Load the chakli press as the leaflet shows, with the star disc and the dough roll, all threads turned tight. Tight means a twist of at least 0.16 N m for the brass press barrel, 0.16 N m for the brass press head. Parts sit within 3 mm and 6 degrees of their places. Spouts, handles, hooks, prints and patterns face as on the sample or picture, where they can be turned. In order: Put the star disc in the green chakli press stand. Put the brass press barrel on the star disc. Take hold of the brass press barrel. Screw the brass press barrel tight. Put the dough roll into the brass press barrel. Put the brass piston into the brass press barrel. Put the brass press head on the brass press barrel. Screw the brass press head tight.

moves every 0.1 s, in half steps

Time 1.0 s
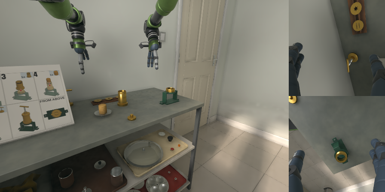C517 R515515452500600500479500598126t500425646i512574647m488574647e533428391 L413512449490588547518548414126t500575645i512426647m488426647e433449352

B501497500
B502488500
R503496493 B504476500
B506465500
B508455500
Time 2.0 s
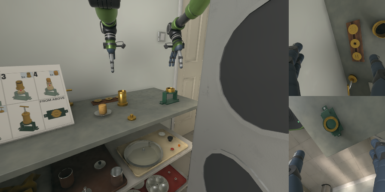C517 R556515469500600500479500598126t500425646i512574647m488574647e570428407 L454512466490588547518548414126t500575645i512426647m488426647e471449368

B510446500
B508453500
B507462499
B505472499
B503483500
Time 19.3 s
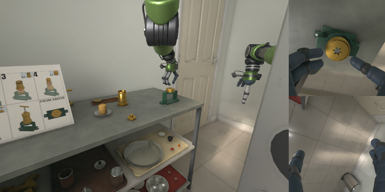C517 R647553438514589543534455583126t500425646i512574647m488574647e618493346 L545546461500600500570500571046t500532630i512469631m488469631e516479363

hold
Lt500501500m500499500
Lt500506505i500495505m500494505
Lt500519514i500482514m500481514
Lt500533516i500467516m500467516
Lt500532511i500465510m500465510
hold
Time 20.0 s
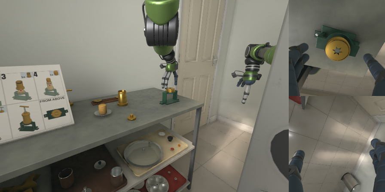C517 R647553438514589543534455583126t500425646i512574647m488574647e618493346 L545546461500600500570500571118t500567647i512432647m488432648e516479363

Lt500511499i500489499m500490499
Lt500506498
Lt500504499
L500496498t500502500m500499500
L495478497
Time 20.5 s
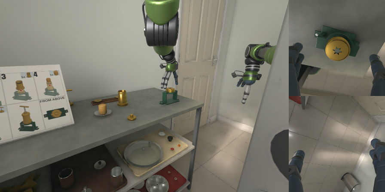C517 R647553438514589543534455583126t500425646i512574647m488574647e618493346 L545546461500600500570500571126t500576645i512426647m488426647e516479363

L487458496t500495500i500504500m500505500
L453448490500498500500t500488500i500512500m500512500
L416452485t500489500i500512500m500511500
L376470479500496500500t500489500i500511500m500511500
L353488475t500489500i500511500m500511500
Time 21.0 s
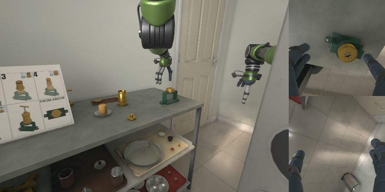C517 R647553438514589543534455583126t500425646i512574647m488574647e618493346 L532538459500600501569499572104t500561646i512440647m488440647e512481360

L340504473498496500500t500489500i500511500m500511500
L336512472498496500500t500489500i500511500m500511500
L334514472t500490500i500511500m500511500
L334514472500496500500t500489500i500511500m500511500
L334514472500496502500t500499500i500501500m500501500
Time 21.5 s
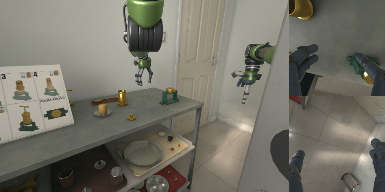C517 R647553438514589543534455583126t500425646i512574647m488574647e618493346 L499540454500600500568500574071t500545646i512457647m488457647e502484355

L336516472500496502500t500495500i500504500m500504500
L344514472500496502500t500501500i500500499m500500499
L357512474500496500500t500496499i500504499m500503499
L386510479i500502500m500503500
L416506485i500502500
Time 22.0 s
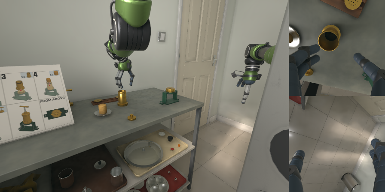C517 R647553438514589543534455582126t500425646i512574647m488574647e618493346 L471543449501600500566500575066t500542645i512459646m488459646e492483355

L449502491500498502500t500494500i500505500m500506500
Lt500499500i500501500m500501500
Lm500499500
Lt500502500
L500498498500500500500
Li500499500
L500502498
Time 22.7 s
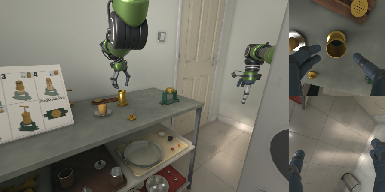C517 R647553438514589543534455582126t500425646i512574647m488574647e618493346 L467544448500600500565500576063t500541645i512461646m488460647e490482355

L499516496
L501534496
L501552496
L501564496
L500560498
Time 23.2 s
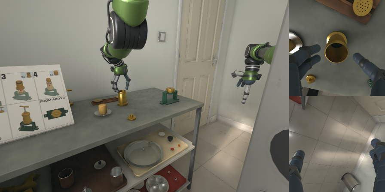C517 R647553438514589543534455582126t500425646i512574647m488574647e618493346 L467551448500600500565500576063t500541645i512460646m488460647e489482356

L500548498
L500530498
Lt500496500i500504500m500504500
Lt500495500i500505500m500505500
Lt500495500m500505500
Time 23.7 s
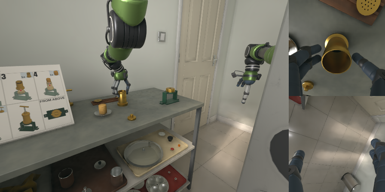C517 R647553438514589543534455582126t500425646i512574647m488574647e618493346 L467557448500600500565500576058t500538645i512463646m488463647e489481357

Lt500495500i500505500m500505500
Lt500495500i500505500m500505500
Lt500495500i500505500m500505500
Lt500500501i500505500m500505500
Lt500501500i500505500m500505500
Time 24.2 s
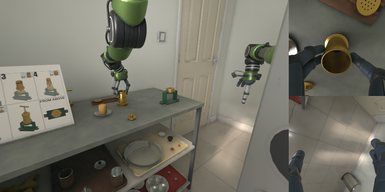C517 R647553438514589543534455583126t500425646i512574647m488574647e618493346 L467557448500600500565500576048t500534646i512469647m488469647e489481357

Lt500495499i500503500m500504499
L502500498t500483496i500510498m500511498
Lt500473491i500517495m500518495
Lt500472490i500519494m500520494
Lt500472490i500521494m500522494
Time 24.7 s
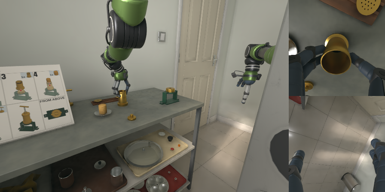C517 R647553438514589543534455583126t500425646i512574647m488574647e618493346 L467557448500600500565500576043t500530645i512470646m488470647e489481357

Lt500473491
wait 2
L500478498
L506456499
L531432504500496500500
L565420510500494500500
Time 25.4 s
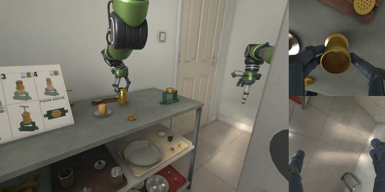C517 R647553438514589543534455583126t500425646i512574647m488574647e618493346 L469551448500600500565500576043t500530645i512470646m488470647e490482356

L603422515500490500500
L630430518500488500500
L645436522500486500500
L651440522500486500500
L653442524500486498500
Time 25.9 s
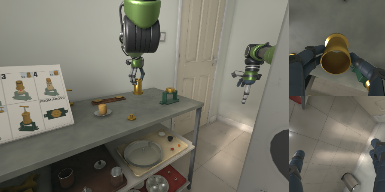C517 R647553438514589543534455583126t500425646i512574647m488574647e618493346 L494538453499600499558501581043t500530645i512470646m488470647e499485353

L653444522502486498500
L653444522502484498500
L655444522502484500500
L655442524500486500500
L653444522500486500500
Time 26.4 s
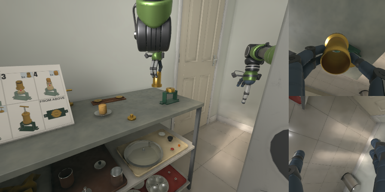C517 R647553438514589543534455582126t500425646i512574647m488574647e618493346 L525528458500600500549500587043t500530645i512470646m488470647e509484356

L642458520500486500500
L625478517502488498500
L590504512502492498500
L552522506
L520524500500498500500
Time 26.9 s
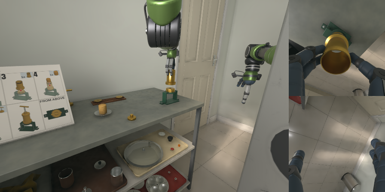C517 R648553438514589543534455583126t500425646i512574647m488574647e618493346 L545527461500600500544500590043t500530645i512470646m488470647e518480361

hold
hold
hold
hold
L500510498498500498500
L498522500496500499500
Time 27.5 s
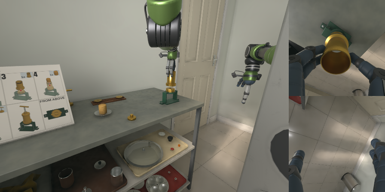C517 R647553438514589543534455583126t500425646i512574647m488574647e618493346 L545529461500600499543500590043t500530645i512470646m488470647e518480362

L498528500
L498526500
L498522498
L498518498
hold
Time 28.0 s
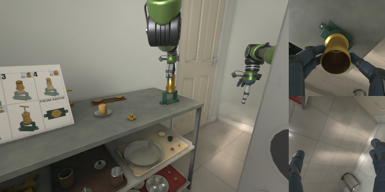C517 R647553438514589543534455583126t500425646i512574647m488574647e618493346 L545534462500600498543502590043t500530645i512470646m488470647e518479363

Lt500474492m500523493
L500500498
hold
hold
L502500498500526500500t500477493i500520494m500522493
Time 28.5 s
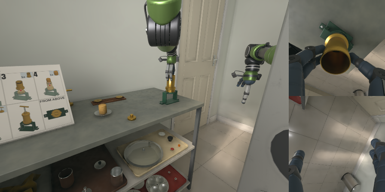C517 R647553438514589543534455582126t500425646i512574647m488574647e618493346 L545535462500600498544502590043t500530645i512470646m488469647e518479363

L502500498500554500500t500479494i500519495m500520494
L502500498500586500500t500481495i500518496m500519495
L502500498500606500500i500517495m500518495
L502500498500618498500t500482496i500516496
L502500498502624498500m500517496
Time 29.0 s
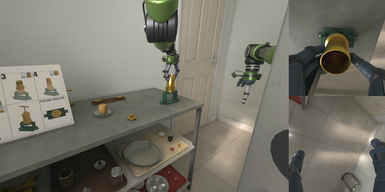C517 R647553438514589543534455582126t500425646i512574647m488574647e618493346 L545535462498600498588503548044t500530645i512470646m488469647e517476368

L502500498502626498500t500483496
L501500496502626498500i500515496
L501500496500626498500m500516496
L501500496500624500500t500483496
L501500496498616500500
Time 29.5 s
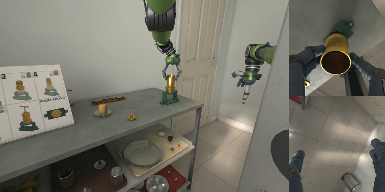C517 R647553438514589543534455582126t500425646i512574647m488574647e618493346 L545535462497600501594503466044t500531645i512470646m488469647e517465381

L501502496498600500500t500487497i500511497m500512497
L499502496498566500500t500496499i500504499m500504499
Lt500501500i500499500m500499500
L499502496500510500500t500502500i500498500m500498500
L499500496500494502500t500503500i500497500m500497500
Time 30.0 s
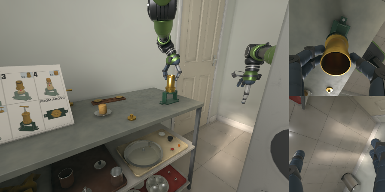C517 R647553438514589543534455583126t500425646i512574647m488574647e618493346 L546536462498600501576502436048t500533645i512469646m488467647e520454391

L497500496503466504500t500504500i500496500m500496500
L497498494507436507500t500507500i500493500m500493500
L497496494509402515500m500495500
L499494494508376521500
L504494497505362528500
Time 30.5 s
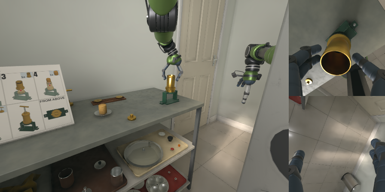C517 R647553438514589543534455582126t500425646i512574647m488574647e618493346 L545535461488599501598512484061t500540645i512462646m488461647e519466380

L504494499499354529500t500501501
L505496503493352528500
L503496506491354526500
L503496506488366523500
L501496504487384517500t500496500i500504500m500504500
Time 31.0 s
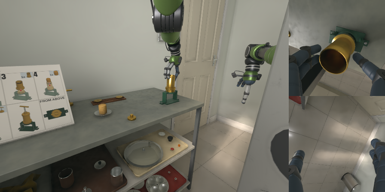C517 R647553438514589543534455583126t500425646i512574647m488574647e618493346 L545535462479595476565532569062t500540646i512462646m488461647e523466379

L500496502492422510500t500495500i500505500m500505500
Lt500495500m500505500
L500496498498486502500t500495500i500505500m500505500
L499498496t500495500i500501500m500501500
Lt500495500i500499500
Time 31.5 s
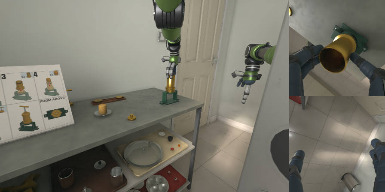C517 R647553438514589543534455583126t500425646i512574647m488574647e618493346 L545535462483593469545536582051t500534646i512466646m488465647e525462382

Lt500497499i500502500m500503500
Lt500491498i500508499m500509499
Lt500484495i500514497m500514497
Lt500483495i500515497m500515497
Lt500482495i500515497m500515497
L499496496t500483496
Li500515497
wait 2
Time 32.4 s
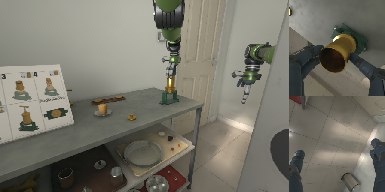C517 R647553438514589543534455583126t500425646i512574647m488574647e618493346 L545535462483593469545535582047t500532645i512467646m488467647e525463382

L501496494500532500500
L503496493500568500500
L504496491500608500500
L504496489500632500500
L504496489500648500500
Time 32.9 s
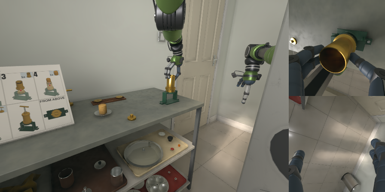C517 R647553438514589543534455583126t500425646i512574647m488574647e618493346 L546535462468593483582536545047t500532645i512468646m488468647e525464380

L502498487500656500500
L500498488500658500500
L498498488500660500500
L496498491500660500500
L494496491500660500500
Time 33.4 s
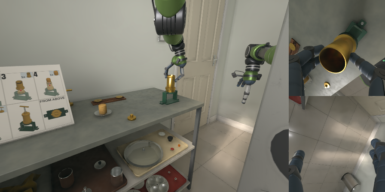C517 R647553438514589543534455582126t500425646i512574647m488574647e618493346 L546535461470593521578536449047t500532645i512468646m488468647e525469376

L493498493500658500500
L493496495500658502500
L491496498500658502500
L491498498500660502500
L492498500500660502500
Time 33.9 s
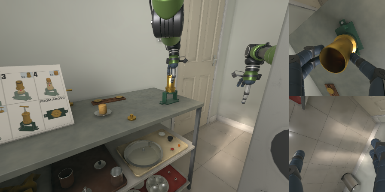C517 R647553438514589543534455583126t500425646i512574647m488574647e618493346 L545535460504593536492536407047t500532645i512468646m488468647e523471373

L492498501502660502500
L493496503502660502500
L495498505502660502500
L495498507502660502500
L497498507502660502500
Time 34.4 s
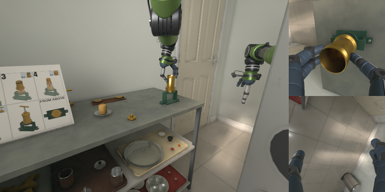C517 R647553438514589543534455583126t500425646i512574647m488574647e618493346 L544535461534593513414536463047t500533645i512469646m488469647e521470375

L500498508502660500500
L501498508504660499500
L503498507504662499500
L505498505504662499500
L507498505504660499500
